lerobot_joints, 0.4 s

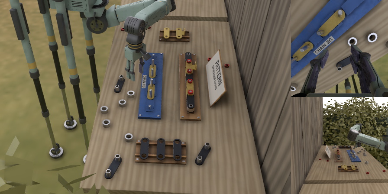R joints -13 106 72 116 68 99 -74, 498 -302 107, 0 0 -100, -53 -85 0, 54. Torso joints 617. Base. Camera 805 -1522 1125, -15 72 -68, 98 21 -1
{"j1.pos": -13.3, "j2.pos": 105.8, "j3.pos": 71.7, "j4.pos": 115.8, "j5.pos": 67.8, "j6.pos": 98.6, "j7.pos": -74.4, "grip.pos": 45, "t1.pos": 617.1, "forward.pos": 0.0, "left.pos": 0.0, "turn_left.pos": 0.0}

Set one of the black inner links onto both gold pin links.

{"j1.pos": -12.2, "j2.pos": 105.0, "j3.pos": 69.6, "j4.pos": 121.9, "j5.pos": 66.0, "j6.pos": 98.6, "j7.pos": -51.6, "grip.pos": 39, "t1.pos": 617.4, "forward.pos": -0.2, "left.pos": -0.1, "turn_left.pos": 0.0}
